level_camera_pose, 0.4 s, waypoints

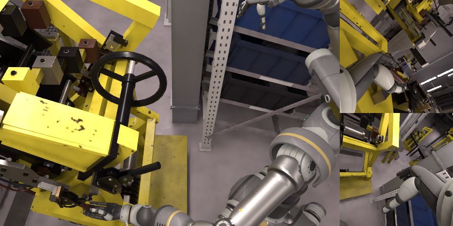R 269 558 824, 0 100 0, -68 0 73, 81, tips 13 -10 103, 18 89 104, 3 90 105, -11 90 102, -24 88 86. L -296 981 324, -81 -59 4, 58 -80 -16, 48, tips 12 -9 104, 17 -69 105, 3 -70 105, -11 -70 102, -23 -72 92. Camera 2166, -1 79 61, 100 1 0
R567640456500600500432500573081t500500500i500500500m500500500r500500500l500500500 L426745331419441504558420484048t500500500i500500500m500500500r500500500l500500500

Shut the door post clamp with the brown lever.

L429744331420440504559421483048
